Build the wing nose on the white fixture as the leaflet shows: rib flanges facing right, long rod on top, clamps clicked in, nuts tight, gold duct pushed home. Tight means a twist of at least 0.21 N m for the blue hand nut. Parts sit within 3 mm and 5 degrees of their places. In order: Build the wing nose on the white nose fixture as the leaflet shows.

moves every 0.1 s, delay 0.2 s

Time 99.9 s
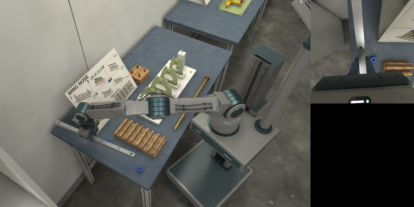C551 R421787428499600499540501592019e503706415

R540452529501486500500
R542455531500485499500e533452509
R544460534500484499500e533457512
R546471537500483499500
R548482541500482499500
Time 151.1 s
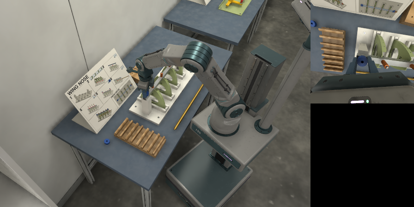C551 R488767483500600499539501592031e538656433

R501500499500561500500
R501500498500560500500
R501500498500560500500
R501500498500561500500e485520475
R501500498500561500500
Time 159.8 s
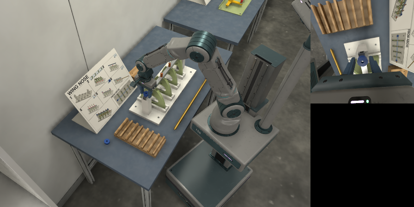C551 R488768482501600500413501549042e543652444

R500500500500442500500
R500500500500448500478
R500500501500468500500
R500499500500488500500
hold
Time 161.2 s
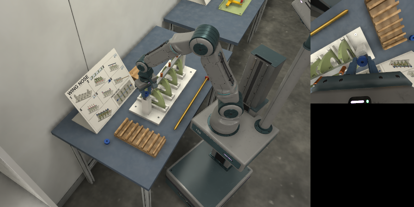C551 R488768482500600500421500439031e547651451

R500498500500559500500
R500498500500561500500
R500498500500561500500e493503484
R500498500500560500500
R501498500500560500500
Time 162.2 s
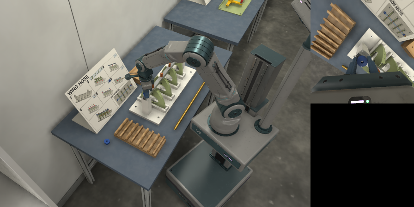C551 R488768483500600499485501599031e540655437

R501498499500561500500e490510478
R501498498500561500500
R501498498500560500500
R501498498500558500500
R501498498500553500500e488516477
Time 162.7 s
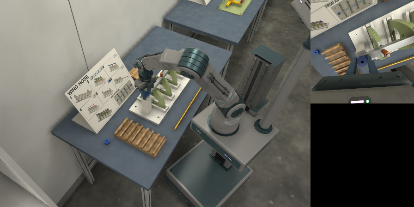C551 R488768483500600499582500557031e534660427

R501498498500541500500
R500498498500530500500
R500498497500524500500
R500498497500523500500
R500498497500523500500
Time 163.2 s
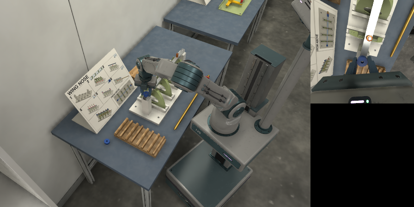C551 R488768483500600500597500476031e529667417

R500498497500523500500
R500498497500523500500
R500498497499523501500
R500498497499523501500
R500498497500522500500e495510491
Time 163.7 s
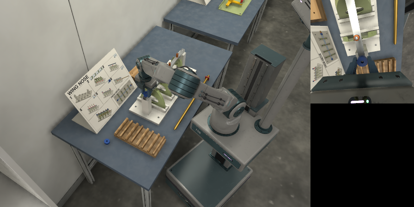C551 R488768483500600501578500438031e526671413

R500498498500517500500
R501500500500495500500
hold
hold
hold
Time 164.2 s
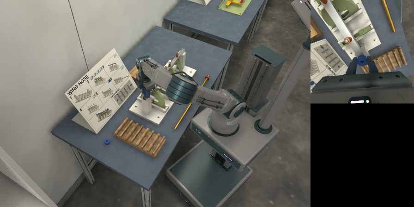C551 R488768483500600500560500420031e524674411

hold
R502500500500504500500
R502500500500508500500
R502500500500511500500
R501500500500511500500
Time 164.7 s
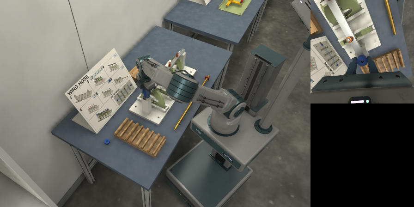C551 R488768483500600500561500421031e525673411

R501500499500507500500
hold
hold
R501500499500505500500
R501500499500510500500
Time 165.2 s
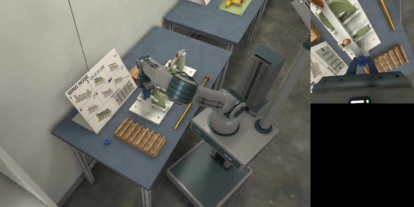C551 R488768483500600500551500414030e524674410

R501500499500512500500
R501500499500511500500
R501500500500508500500
hold
hold
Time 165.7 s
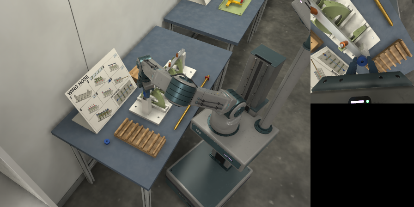C551 R488768483500600500537500407030e523676409

R501500499500501500518
hold
hold
hold
R500500501
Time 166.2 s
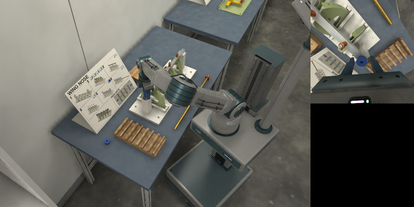C551 R488768483500600500536500407048e523676409

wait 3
R500498500
R500494500
R500488499
R498481498500499500500
R495477495500496500500
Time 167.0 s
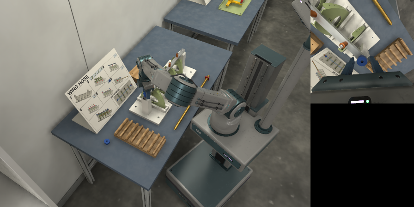C551 R488767483500600500535500407048e524676409

R485484486500488499500
R474494476500481499500
R463505467500474500500e499506490
R458514461500470500500
R457524459500469500500
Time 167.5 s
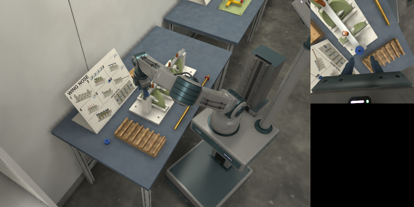C551 R482759477501600500550500413048e527673407

R458531461500469500500
R459535463499470500500
R460536464499471500500e482526496
R460537464500471501500e482529495
R461538463500471501500e482530497
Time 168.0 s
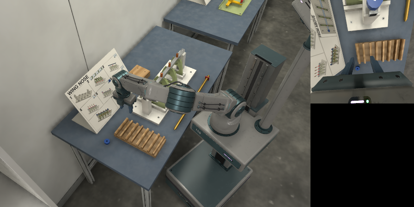C551 R460772457501600500588499453048e522681403

R461539464499472501500e481531500
R463539467499474501500e480534501
R471536474500479501500
R480531481500485500500
R489520491500492500500
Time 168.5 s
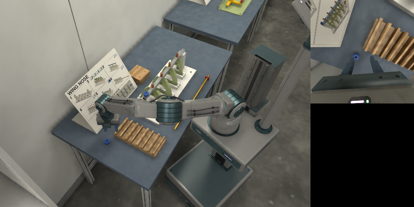C551 R440792438501600500600499503048e512698402

R496511498
R500504500499500501500
R500501500
hold
hold
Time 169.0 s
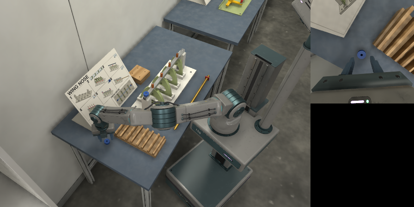C551 R435801432501600500599499517048e508706402

hold
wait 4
R500510502
R499520504
R499524503
R499521501
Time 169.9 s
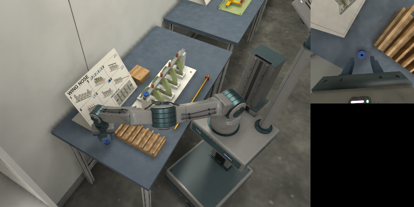C551 R434803433500600500599500517048e508706403

R500512500
R500504500
hold
R500500500500500500460
R500500500500500500460
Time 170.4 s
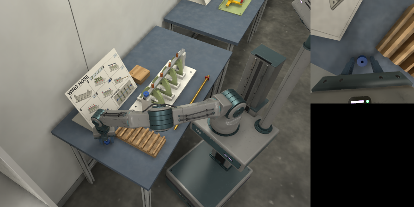C551 R434811433500600500599500517048e506711404

R500500500500500500460
R501500500500500500490
R500500500500500500490
R500500500500500500490
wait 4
R500496500
R501489500
R502474503500498500500
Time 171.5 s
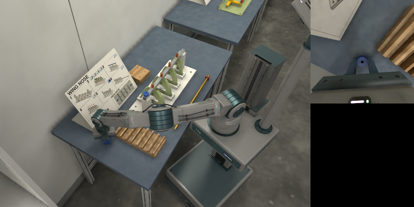C551 R434811433500600500599500517030e506711404

R506459507501496500500
R513448517501491500500e514464502
R520445526500486500500e517458506
R526446534500482500500e518455513
R529449538500480499500e519456517
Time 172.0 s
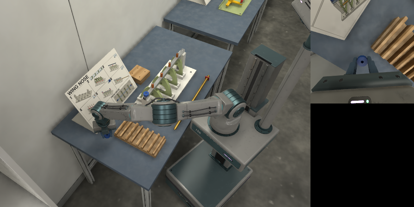C551 R437795437500600500597500524030e510700404

R530451539500479499500
R530452540500478499500
R532455542501477499500
R533459544501476499500
R536469547500474499500
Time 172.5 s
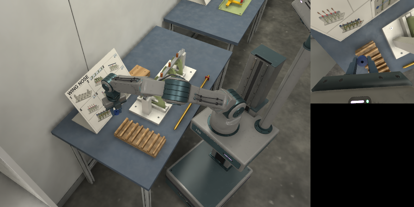C551 R451769456500600500582501557030e521676413

R539481551500472499500e519475530
R540491553500471500500e516481530
R540497553501471500500
R540499553501471499500
R541500553501471499500
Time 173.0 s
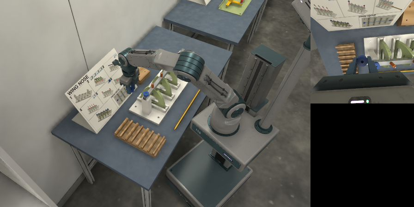C551 R471755481500600499546501589030e532661429

R541500552500471500500
R541500552500471500500
R541499553500471499500
R540500553501470499500e507499531
R540500552501470500500e507500531
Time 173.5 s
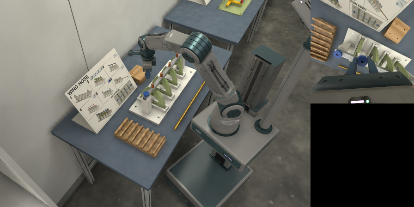C551 R492755509500600500494500600030e539655447

R540500552500471500500e508502533
R541499553500471500500e508504535
R541500553500471500500
R541500552501470500500
R541499552501470500500
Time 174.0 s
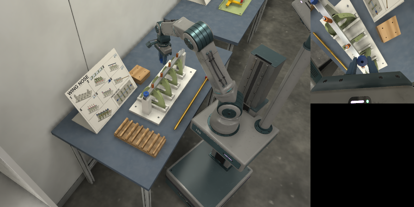C551 R513754538500600500444500583030e543656465

R541499552501471500500
R540500551500472499500
R536503546500474499500
R530506538501478500500
R520510525501485501500
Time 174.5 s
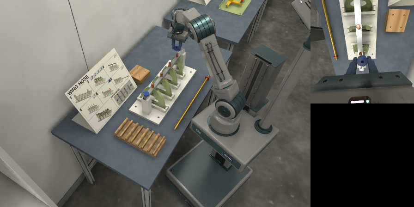C551 R534754565500600500409500542030e549661486

R510511513500492500500
R503508505
hold
hold
hold
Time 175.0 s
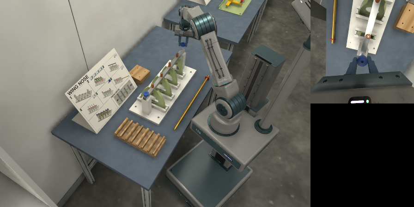C551 R543759577500600500402500519030e553667497

R499507500
R499513499e503502504
R500514499
R500510500
R500508500
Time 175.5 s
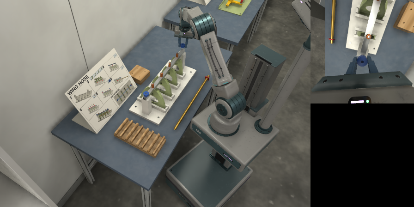C551 R543762577500600500402500520030e553667498

R500508500
R500507500
R500507499
R500504499
hold
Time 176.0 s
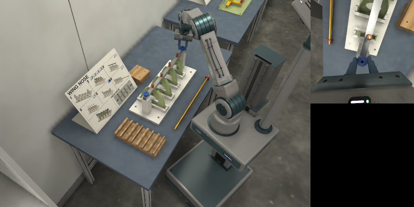C551 R543766577500600500402500520030e553668499

R500501499500500500500
hold
R500500500
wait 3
R500500499500522500500
R500501499500545500500
R500501499500557500500
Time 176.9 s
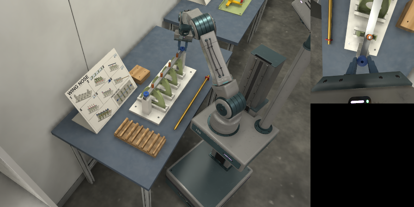C551 R543767577500600500402500520030e553669500

R500501498500559501500
R500501498500560501500e481508495
R500501498500561500500
R500501498500561500500
R500501498500561500500
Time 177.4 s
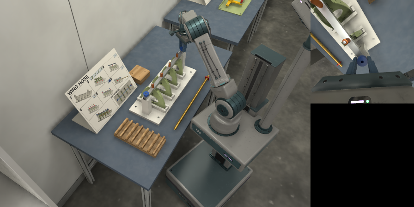C551 R543767577500600500460500592030e545672497

R500501498500561500500
R500501498500561500500e480513496
R500501498500561500500
R500500498500561500500
R499500498500561500500e482515497
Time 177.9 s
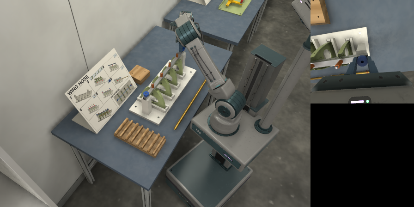C551 R543767578500600500565500576030e536677495

R499500498500561500500
R499500498500561500500
R499500498500561500500e485517497
R499500498500561500500
R499500498500561500500
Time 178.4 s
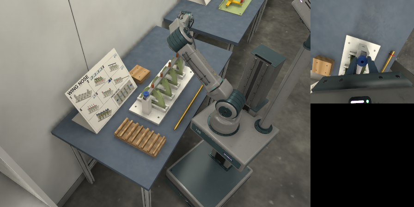C551 R543767578500600500597500475030e528685494

R499500498500561500500e487516498
R499500498500561500500
R499500498500561500500e488517499
R499500498500560500500
R499500498501558500500e490516499
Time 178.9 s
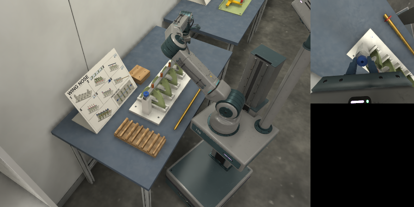C551 R543767578500600500521500402030e521693494

R499500498501552500512
R499500498500533500500
R499500500500509500500
R500500501500480500500
R500500500500457500500e504491499
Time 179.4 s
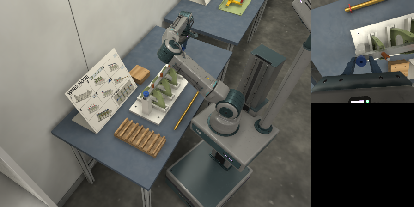C551 R543767577500600500434500425042e517700494

R501499499500445500500
R501500499500441500500e507486499
R500499500500440500500
R500499500500439500500
R500499500500439500500e511485500
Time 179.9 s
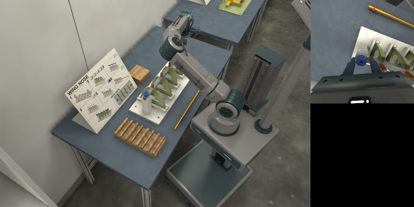C551 R543768577500600500501500400042e520695493

R501499500500440500500
R500500500500440500500
R500499500500439500500e513485502
R501499500500439500500
R500500500500439499500
